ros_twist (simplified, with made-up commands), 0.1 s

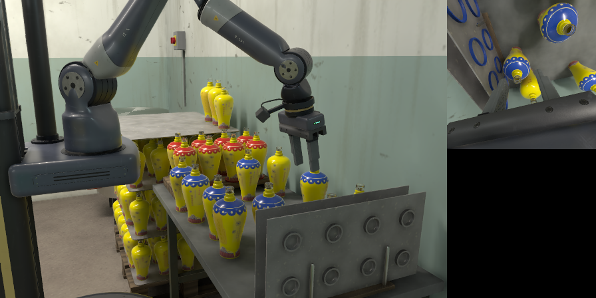R 510 -324 265, 21 3 -98, -9 100 1, 48. Base. Camera 25 -1059 504, 35 91 -23, 93 -36 -1

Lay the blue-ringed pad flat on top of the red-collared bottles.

twist: {linear: {x: 0.047, y: -0.223, z: -0.030}, angular: {x: -0.02, y: -0.03, z: -0.18}}
gripper: {position: 0.048}
cmd_vel: {linear: {x: 0.000, y: 0.000}, angular: {z: 0.00}}
